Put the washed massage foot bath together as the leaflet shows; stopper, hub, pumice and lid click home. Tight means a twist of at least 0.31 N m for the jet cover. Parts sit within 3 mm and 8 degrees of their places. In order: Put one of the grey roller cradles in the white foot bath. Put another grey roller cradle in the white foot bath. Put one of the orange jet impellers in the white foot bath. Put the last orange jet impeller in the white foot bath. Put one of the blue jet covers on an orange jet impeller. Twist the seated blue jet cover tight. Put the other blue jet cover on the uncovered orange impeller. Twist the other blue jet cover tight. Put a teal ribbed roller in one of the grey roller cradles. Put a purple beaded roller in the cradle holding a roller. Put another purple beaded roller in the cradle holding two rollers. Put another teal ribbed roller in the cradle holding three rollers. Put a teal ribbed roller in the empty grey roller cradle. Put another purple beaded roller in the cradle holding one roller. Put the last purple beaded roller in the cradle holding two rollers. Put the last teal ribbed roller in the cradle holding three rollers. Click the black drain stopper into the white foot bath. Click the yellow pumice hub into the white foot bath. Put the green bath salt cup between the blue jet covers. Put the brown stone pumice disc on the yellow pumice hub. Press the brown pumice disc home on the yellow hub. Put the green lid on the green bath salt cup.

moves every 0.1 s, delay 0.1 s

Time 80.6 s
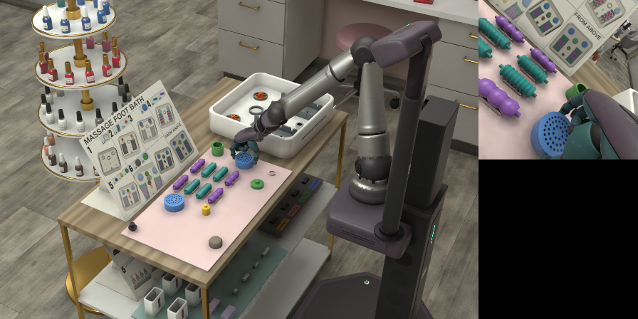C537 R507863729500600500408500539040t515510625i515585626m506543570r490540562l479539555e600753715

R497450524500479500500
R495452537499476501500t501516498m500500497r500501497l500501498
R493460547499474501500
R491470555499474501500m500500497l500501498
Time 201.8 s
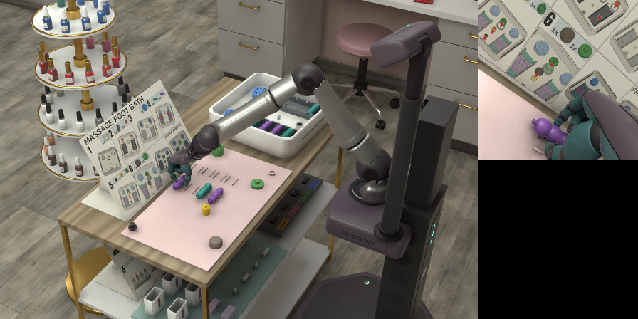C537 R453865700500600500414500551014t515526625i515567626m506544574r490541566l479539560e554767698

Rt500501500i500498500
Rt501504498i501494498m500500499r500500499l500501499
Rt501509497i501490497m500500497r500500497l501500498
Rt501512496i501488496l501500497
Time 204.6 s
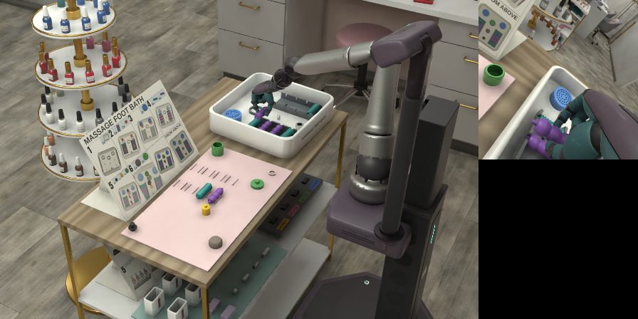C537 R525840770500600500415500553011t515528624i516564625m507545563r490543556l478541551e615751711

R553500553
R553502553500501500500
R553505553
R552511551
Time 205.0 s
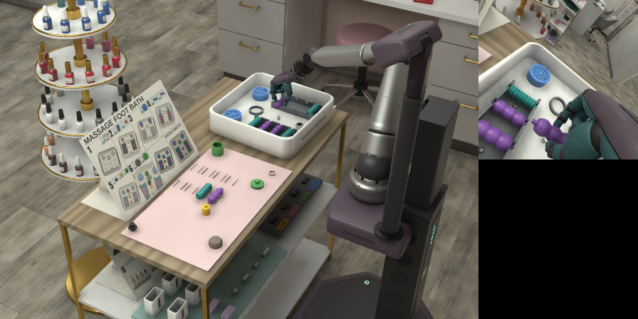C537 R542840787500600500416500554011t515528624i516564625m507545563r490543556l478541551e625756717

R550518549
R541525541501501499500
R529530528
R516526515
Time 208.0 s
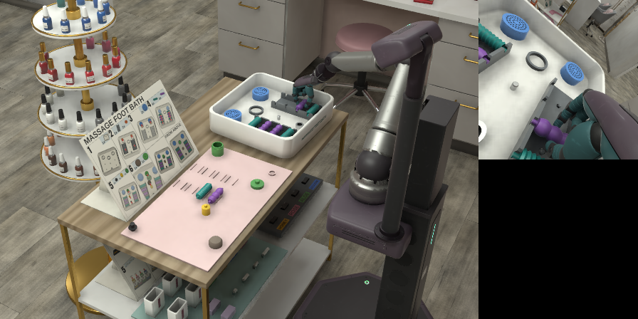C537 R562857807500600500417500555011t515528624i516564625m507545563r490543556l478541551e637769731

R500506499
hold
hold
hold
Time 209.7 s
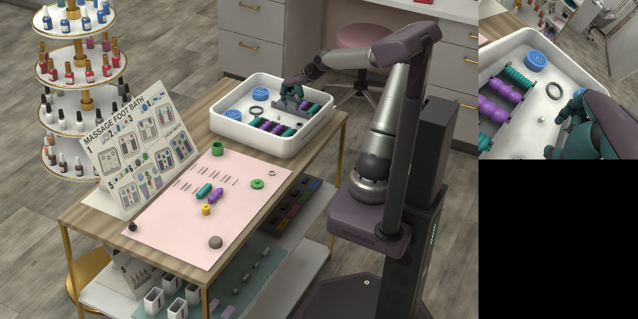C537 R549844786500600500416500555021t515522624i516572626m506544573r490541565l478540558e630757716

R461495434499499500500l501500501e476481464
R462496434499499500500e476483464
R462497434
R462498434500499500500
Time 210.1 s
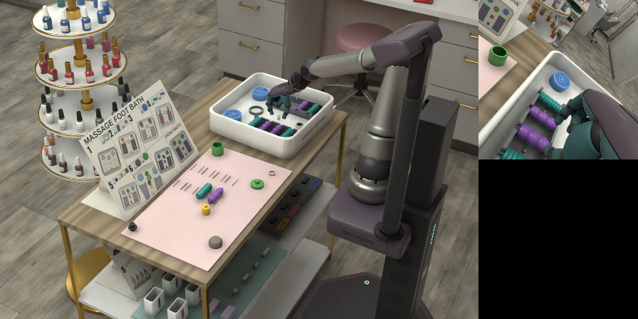C537 R535842765500600500416500553021t515522624i516572626m506544574r490541566l479539559e621750704

R462499434
R462499434500499501500
R462499434
R462500434500499501500
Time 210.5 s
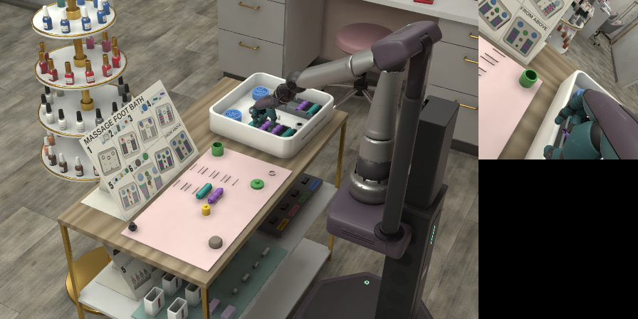C537 R522842744500600500415500553021t515522624i516572626m506544574r490541566l479540559e612746692

R462501434500498500500
R462502434
R462502435
R462504435
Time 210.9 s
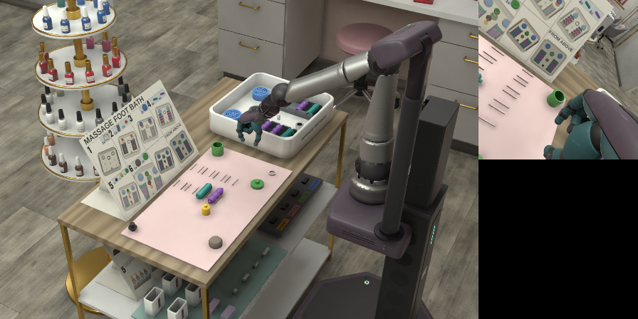C537 R509843724501600500414500551021t515522624i516572626m506544574r490541566l479540559e607745687

R461505435499499501500
R462508434e464507520
R462511435e457510520
R463516437e450513517
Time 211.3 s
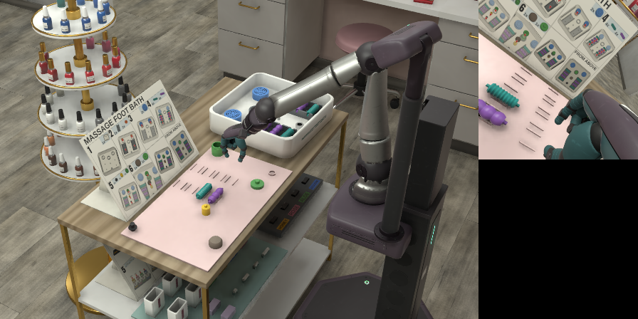C537 R496845703501600500414501550021t515522624i516572626m506544574r490541566l479540559e598746692

R466521441e447516512
R473525453500499501500
R482526467
R491520482
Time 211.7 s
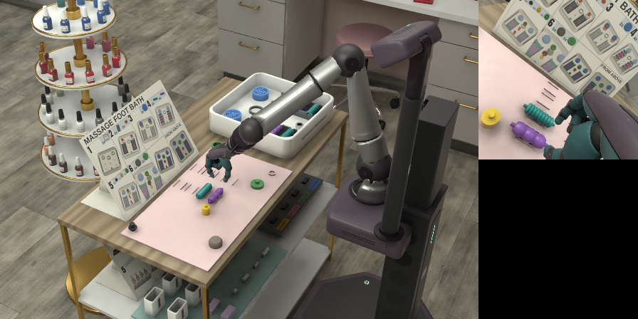C537 R485851686500600500413500550021t515522624i516572626m506544574r490541566l479540559e583751697

hold
hold
R501500499500500500500
hold
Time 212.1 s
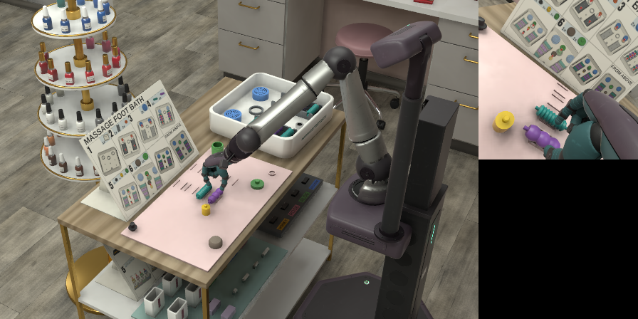C537 R483855683500600500413500550021t515522624i516572626m506544574r490541566l479540559e577753698

R501499500
R501500500
R502506500
R503513500500501500500
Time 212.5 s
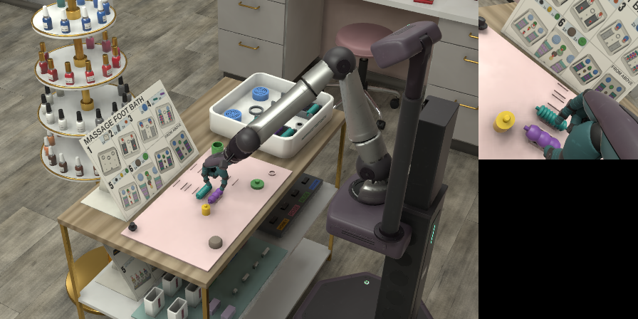C537 R483856683500600500413500550021t515522624i516572626m506544574r490541566l479540559e576753698

R503519500
R503522500
R502520500
R502517500
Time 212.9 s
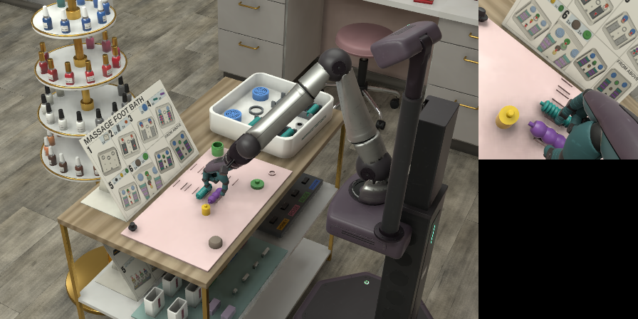C537 R483862682500600500414500550021t515522624i516572626m506544574r490541566l479540559e573754698

hold
R501505500
hold
hold
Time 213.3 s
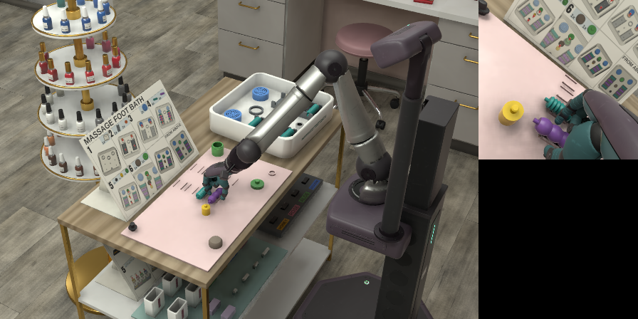C537 R484865682500600500414500550021t515522624i516572626m506544574r490541566l479540559e571755698

hold
hold
hold
R502499501
R502499502
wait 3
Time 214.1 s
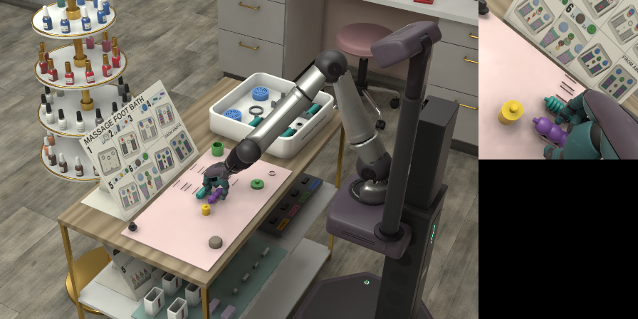C537 R484865683500600500414500550021t515522624i516572626m506544574r490541566l479540559e571756698

hold
Rt500505500i499493500
hold
Rt500505500i500493499
Rt500504500i500497499
Rt500504500
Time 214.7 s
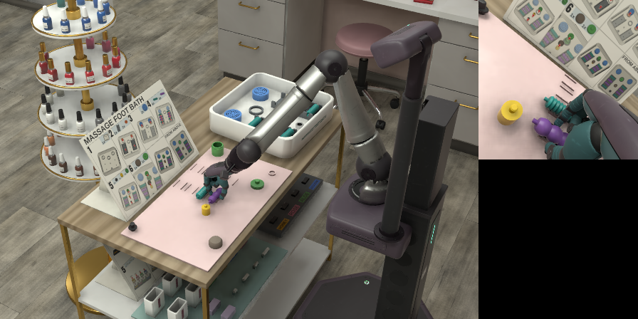C537 R484865683500600500414500550013t515527624i515566626m506544574r490541566l479540559e571755698

Rt500501499i500497499
Rt500505498i501492498m500500499r500500499l500500499
Rt501509497i502488497m500500497r500500497l500500497
R502493501t501511498i502488497
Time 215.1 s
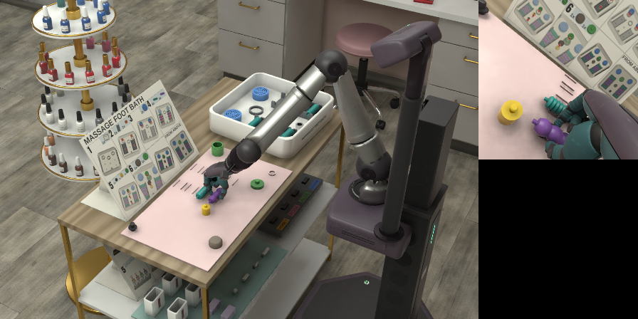C537 R484865683500600500414500550012t515528624i515565625m506544574r490541565l479540559e571755698

R502480502m500500497r500500497l501500498
R506467511m500500497r500500497l501501498
R513458524t501511497m500500497l501501498
R521458539500501500500m500500497r500500497l500500498e550482500
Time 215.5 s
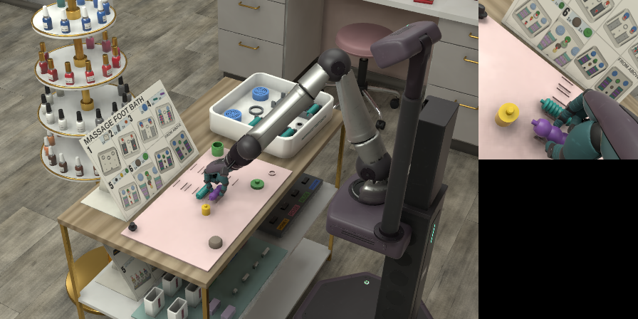C537 R484861684500600500414500550011t515528624i515564625m506544570r490541562l479540556e574754697

R526463551m500500497l500500498
R529471558m500500497r500501497l500500498
R531478561
R532483563500501500500m500500497r500501498l500501498
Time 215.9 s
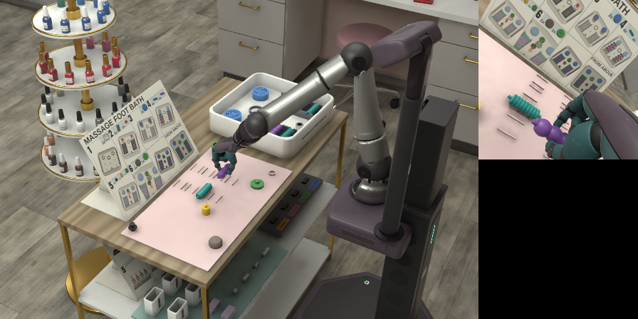C537 R491849697500600500414500551011t515528624i515564625m506544566r490541559l479540553e590748696

R533486564
R533488565
R533490565m500501499r499501499e525498500
R533492565500501500500e522500506
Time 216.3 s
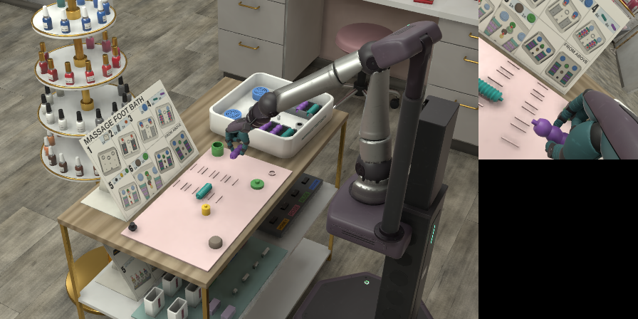C537 R502844717500600500415500552011t515528624i515564625m506544563r490542557l478541551e602746693

R533493565e521502512
R533494566e520504518
R533494565e521506524
R534495566e523508529
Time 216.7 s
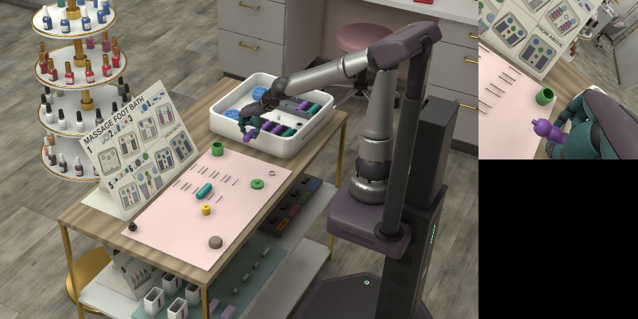C537 R513842738500600499415501553011t515528624i515564625m506545562r490542556l478541551e608746695

R534496565501501500500e524510532
R534497565e525513534
R533498565e525515535
R534499565500501500500
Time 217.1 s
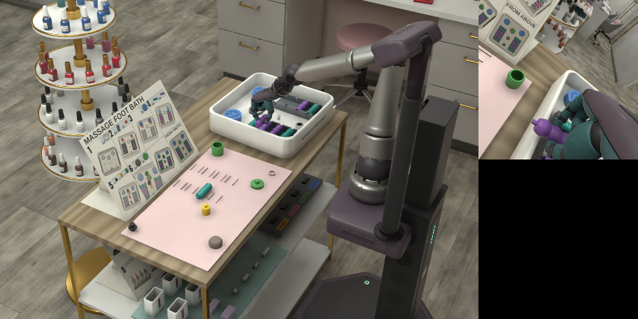C537 R524840758500600500415500553011t515528624i515564625m506545562r490542556l478541551e616749705

R534499565
R534500565500501500500
R533501565
R533503564
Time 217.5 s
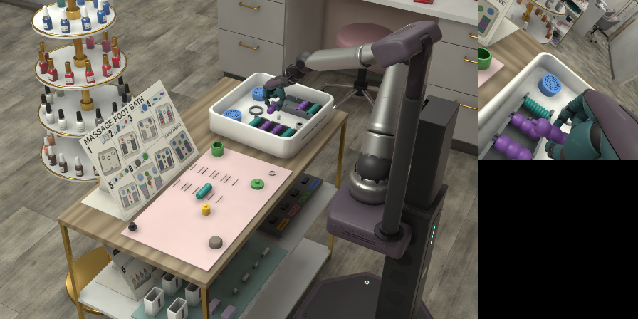C537 R535840779500600499416500554011t515528624i515564625m506545562r490542556l478541551e624755716

R533506564501501500500
R532511562
R530519559501501500500e514533537
R525525549
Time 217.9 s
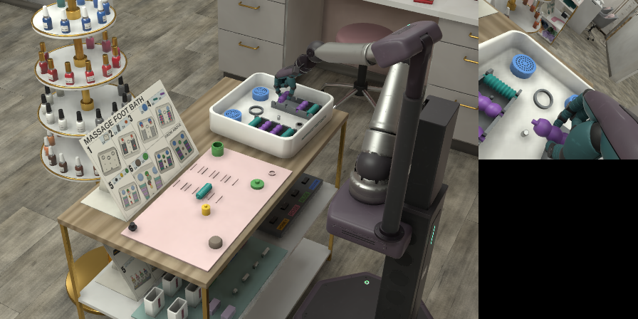C537 R546842799500600500416500554011t515528624i515564625m506545562r490542556l478541551e630764728

R518529533500501500500
R510525518t502511497
R505516507
hold
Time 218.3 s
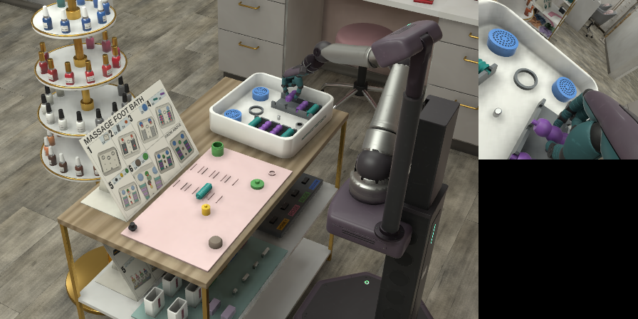C537 R553850812500600499417500555011t515528624i515564625m506545562r490542556l478541551e633773737

hold
hold
R500499499
hold
hold
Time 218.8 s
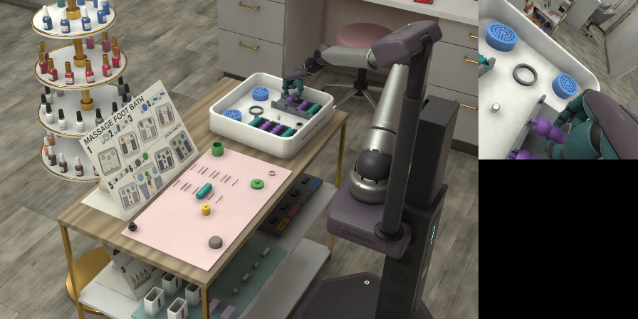C537 R553852813500600500417500555011t516528624i515564625m506545562r490542556l478541551e633773738

hold
R500499498
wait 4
R499500499501499500500
R499501499502499499500
R499503499
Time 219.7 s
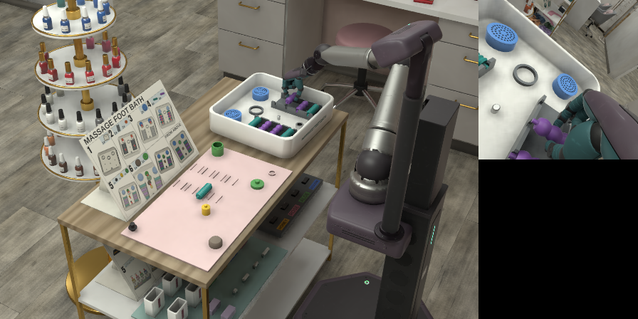C537 R553853813500600500416500555011t516528624i515564625m506545562r490542556l478541551e633773738

R500505499
R500506499
R500507499
R500506499
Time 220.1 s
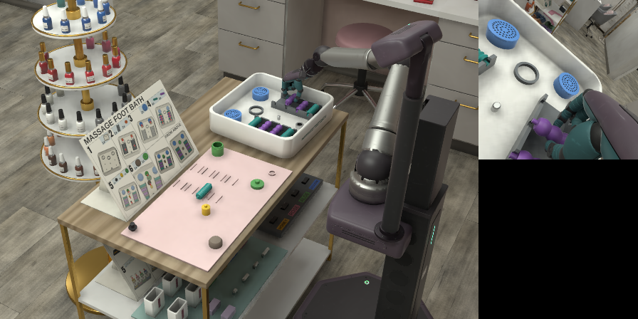C537 R553854813501600501416500555011t516528624i515564625m506545562r490542556l478541551e633773738

R500506498
R500506498
R501507499
R501507499
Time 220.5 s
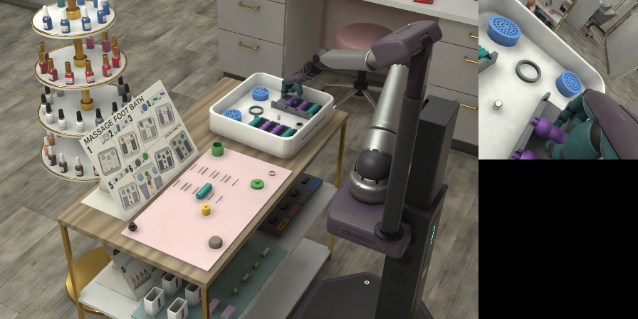C537 R552857813501600501416500554011t516528624i515564625m506545562r490542556l478541551e633774739

R501506499
R500504499
R500502499
hold
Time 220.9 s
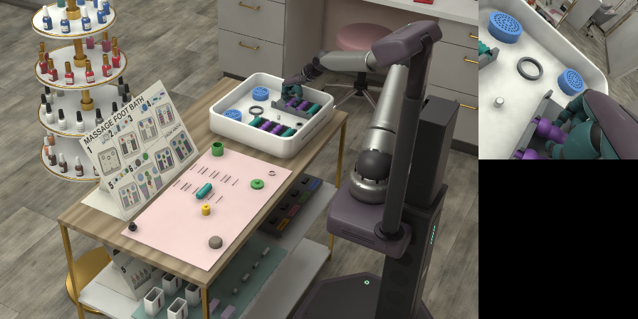C537 R553859813501600501416500554011t516528624i515564625m506545562r490542556l478541551e633775739

hold
Rt500505499i500495499
R500499499t500500501i500499500
R500498499t500498500i500502500
R500495499t500496500i500504500
R500485498t500495500i500506500m500500502r500499502l500499501
R498473494t500496500m500499506r501497503l501497503
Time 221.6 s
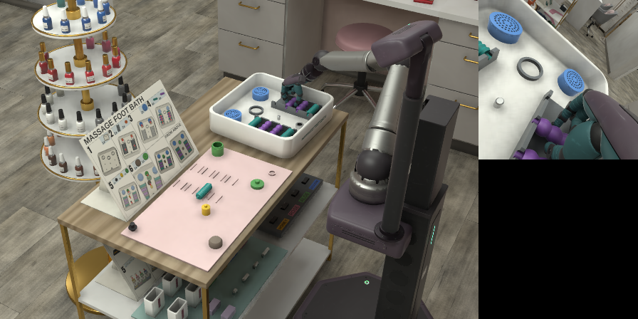C537 R552858813501600501416500554015t516526624i515566625m507545562r490542556l478541551e632775739

R489466479t500498500r500499506l500498505
R478465462500499500500m500500506r500499504
R469471447m500500506r500500503l500500502
R465479439r500500502l501500502e484470467
